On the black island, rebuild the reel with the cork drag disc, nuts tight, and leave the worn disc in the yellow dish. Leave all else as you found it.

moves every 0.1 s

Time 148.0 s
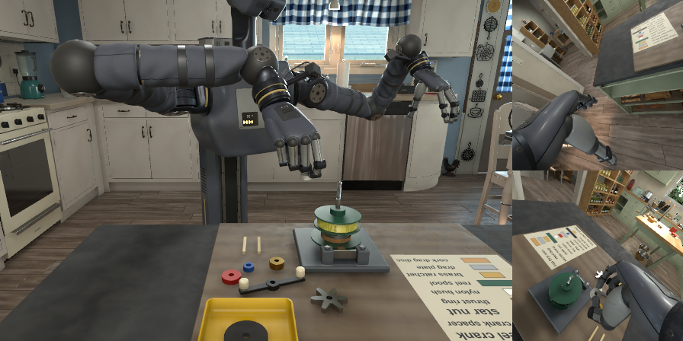C516 R525546397516599506536500407008t518530607i519561609m506544563r490542556l478541552e427500406 L625534500500600500450500586096t515512623i521394624m504394625r487393622l472396602e612537583

R541494506e543490495
R527501504500499500500
R513506502
R504506500
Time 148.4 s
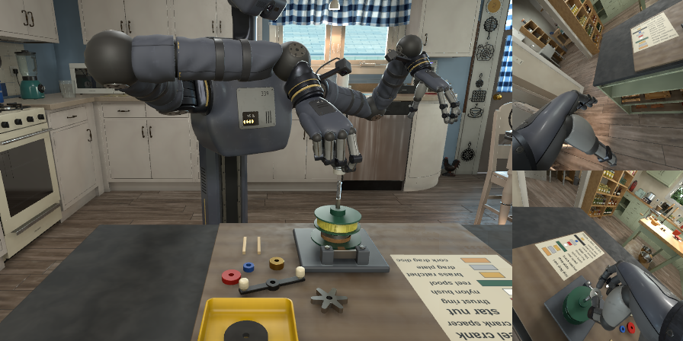C516 R538546399515599506537500407008t518530607i519561609m506545563r490543556l478542551e440497405 L625534501500600500450500586096t515512623i521394624m504394625r487393622l472396602e612537583

R501503500500500499500
R501501500
hold
hold
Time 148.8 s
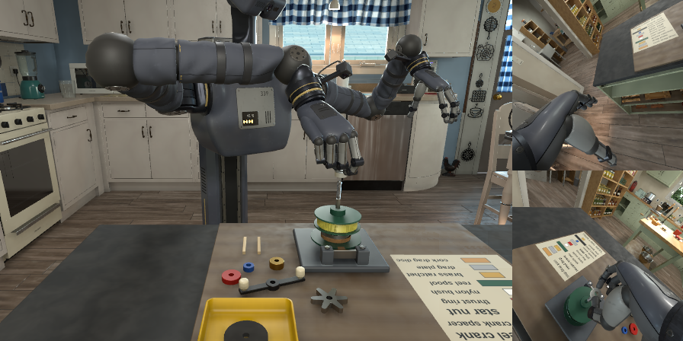C516 R538546399516598506537500407008t518530607i519561609m506545563r490543556l478542551e441498405 L625534501500600500450500586096t515512623i521394624m504394625r487393622l472396602e612537583

hold
R499503499
R498506499
R498508499
